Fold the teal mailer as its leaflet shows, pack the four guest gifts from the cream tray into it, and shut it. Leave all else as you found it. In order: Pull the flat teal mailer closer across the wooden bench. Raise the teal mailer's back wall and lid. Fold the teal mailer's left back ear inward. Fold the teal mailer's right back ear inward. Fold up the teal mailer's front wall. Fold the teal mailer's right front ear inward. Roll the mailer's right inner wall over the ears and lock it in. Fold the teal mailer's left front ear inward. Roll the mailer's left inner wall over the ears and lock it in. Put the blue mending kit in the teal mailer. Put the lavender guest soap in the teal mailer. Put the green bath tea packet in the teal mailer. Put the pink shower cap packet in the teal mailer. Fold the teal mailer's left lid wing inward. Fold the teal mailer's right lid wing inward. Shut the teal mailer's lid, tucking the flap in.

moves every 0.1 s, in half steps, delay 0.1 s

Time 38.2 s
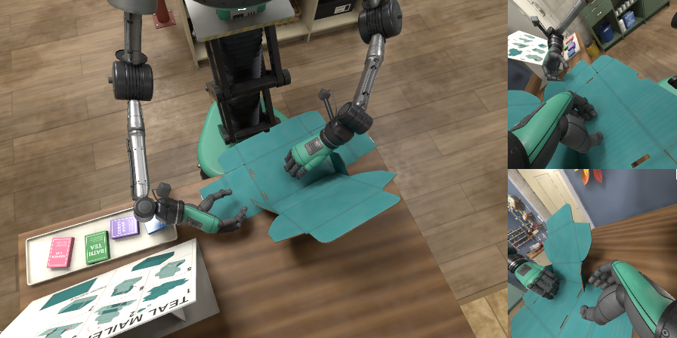C569 R487686302569544558564503423046t515516625i521577625m504577626r487578622l472580609e424654371 L536696334502600500591498541030t515475625i521431625m504430625r488430622l472428609e587649418

R452472538421484535500
R460476532425484533500
R476484520452488520500
R493494508479494508500 Lt500501500
hold
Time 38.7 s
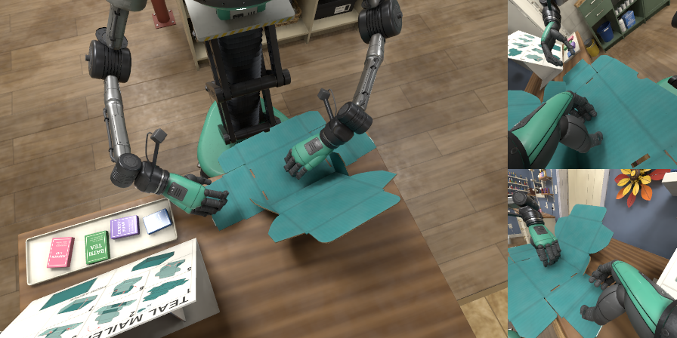C569 R476681309548583529574479436046t515516624i521578625m504577626r487577622l472579609e406654386 L536696334502600500591498541030t515475624i521430625m504430625r488430622l472428609e587649418

Lm501501501
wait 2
Li500487502m500501500
R500504496
hold
Li500488502
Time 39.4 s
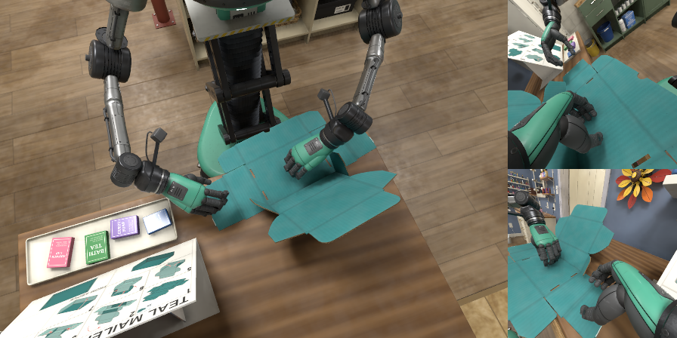C569 R476682309548583529574479437046t515516624i521578625m504577626r487577622l472579609e406654387 L536696334502600500591498541031t515476624i521430625m504431625r488430622l472428609e587649418

hold
hold
R513504481498510519500
R528506465496522539500 Lm500499500
R541508450493530556500 Li501488502
R545510446491534562500 Li501489502
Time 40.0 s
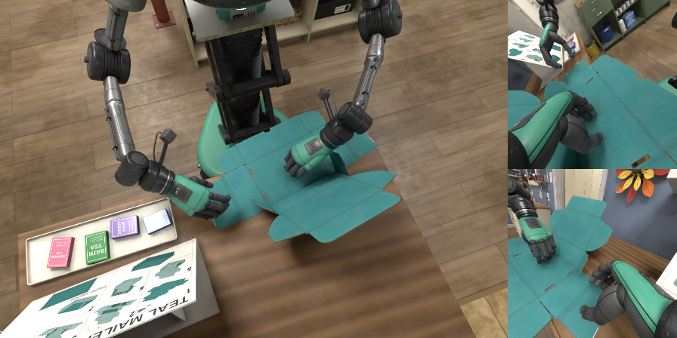C569 R478683305539588525572487432046t515516624i521578625m504577626r487577622l472579609e406653384 L536696334502600500591498541030t515476624i521430626m504431625r488430622l472428609e587649418

R544512444490536562500
R540514448489534556500
R528518460493524541500 Li501489501
R518522476495514527500
R508532489
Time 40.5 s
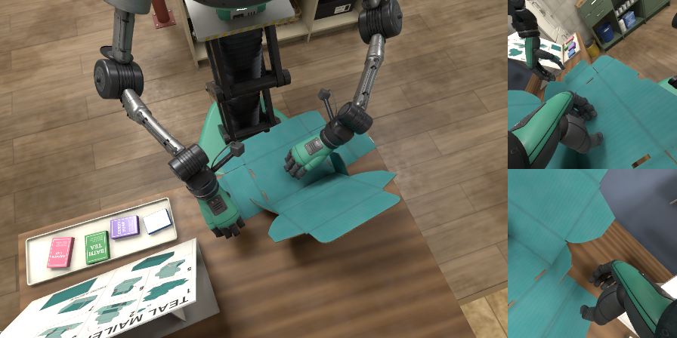C569 R487686293500599512551510415046t515516624i521578625m504577626r487577622l472579609e418651369 L536696334502600500591498541031t515476624i521430626m504430625r488430622l472428609e587649418

R503542496
R498544501500500500500
R497536504 Li500490501
R496520506500502500500
R494510510500504500500
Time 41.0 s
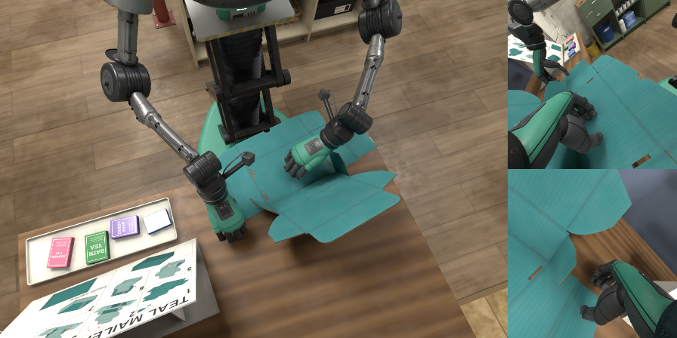C569 R487695292494599511548512413046t515516624i521578625m504577626r487577622l472579609e421652369 L536696334502600500591498541031t515476624i521430625m504430625r488430622l472428609e587649418

R489506519501508502500i500499500
R483506526503510501500
R481506529503512501500 Li500491502m500501500
R479506530503514501500i500497500
R480508532503516501500 Lt500499500
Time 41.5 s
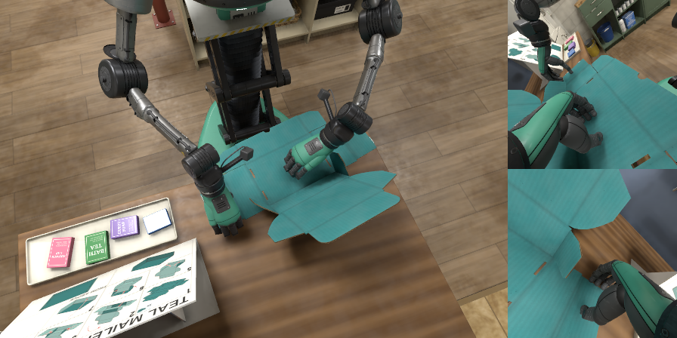C569 R485695296496599510542511410048t515516624i521578625m504580626r487577622l472579609e417654374 L536696334502600500591498541031t515476624i521430625m504430625r488430622l472428609e587649418

R480510534503516501500m500495499
R483510534504516503500i499498500m500494499 Lt501500500
R486508531505516502500m500493499 Lt500501500i499492501m500499500
R491502519505512502500i500497500m500492499
R496492511m500491499
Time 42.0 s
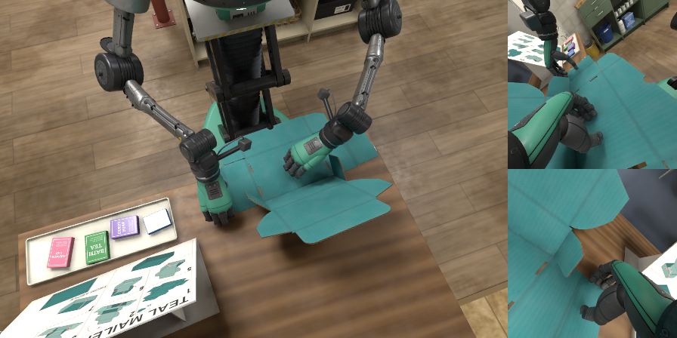C569 R481695303497599510529510405049t515516624i521579625m504582625r487577622l472579609e413655380 L535696334502600501591498541030t515476624i522430626m504431625r488430622l472428609e587649418

R497464517504502500500i500497500
R494440529m501491499 Lt500499500
R492452526i500500499 Li498493502
R496480511i500502500m500502500
Rm500504501
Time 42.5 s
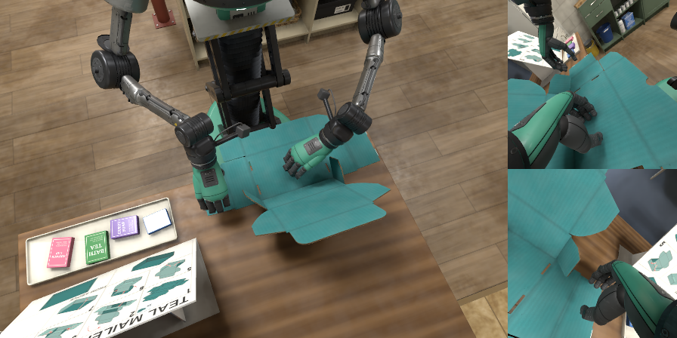C569 R479686309497599511527512404043t515516624i521575625m504572625r487577622l472579609e411655381 L535696334502600501591498541031t515476624i521429625m504430625r488430622l472428609e587649418

Rm500505501
hold
Rm500501500
R502502495500500496500t500498500i500502500m500503500r500503500l500503500 Li499493501
R506502480497496475500t500492500i500508500m500508500r500508500l500508500
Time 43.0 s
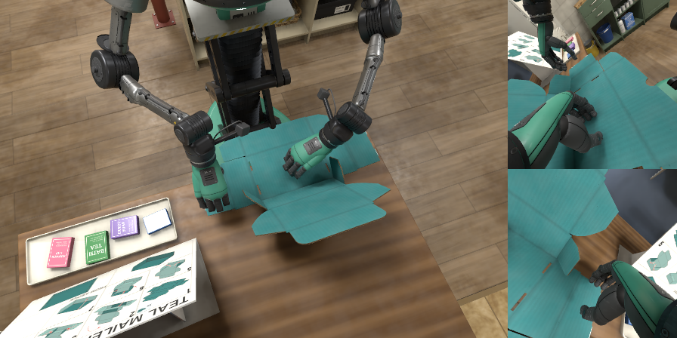C569 R479686309497599512527512404046t515516624i521577625m504577626r487577622l472579609e411654381 L535696334502600501591498541030t515475624i521430626m504430625r488430622l472428609e587649418

R511506462495490447500t500490500i500510500m500510500r500510500l501507501
R516508448494484426500
R517508443490482414500
R519508442491486416500l500502499
R520508449495490423500e532518503 L506520499i499494501
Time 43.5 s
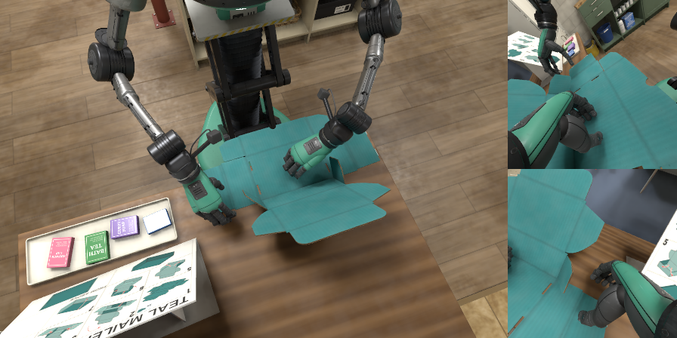C569 R484687301540591511539495408066t515507624i521587625m504587626r487587622l473587610e407655387 L535696334502600500591498541030t515475624i521430626m504430625r488430622l472428609e587649418

R529510467501494440500
R541512488506494455500l499503499
R553512504507496472500
R559510512508496483500t500503500i500498500m500497500r500497500l499502499 Lt500501500i500494501
R551504520513496490500t500504500m500499500r500496500l499499499
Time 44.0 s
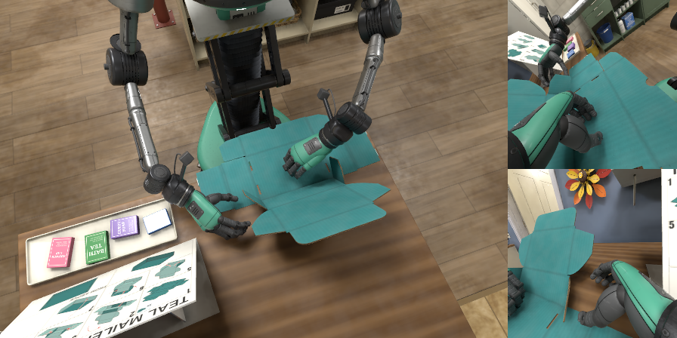C569 R493688295576563516538477410067t515506624i521588625m504588626r487588622l473587610e417659386 L535696334502600501591498541030t515475624i521430625m504430625r488430622l472428609e587649418

R539502521522494490500t501516499i500492500m500496499l499499499
R529504511547488482500t500502500i500497500m500497500l499501499 Lt500501500i499495502
R528508498567484477500t501509500i500495500m500496500r500497500l499501498
R522506494556488483500t500496500i500499500m500497500r500498500l499501499
R517502499530498493500t501500500i500497500r500498500l499505498
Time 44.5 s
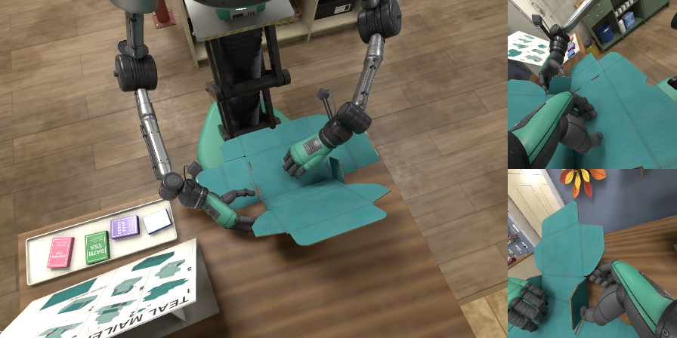C569 R503688300581544539543499410053t514514624i521582625m504583625r487583622l473583611e424659380 L535696334502600500591498541030t515476624i521431626m504430625r488430622l472428609e587649418

R511498506511504499500t501500500i500499500r500497500l500500499
R510496511503506501500t501508500i500496500m500498500r500495500l500494499 Li499494501
R507496510498506501500t502520497i500491499m500495499r500495500l500493500
R507498510495506498500t503530492i500484497m500492498r500496500l500495500
R508500512488506497500t503531489i500483496m500492498
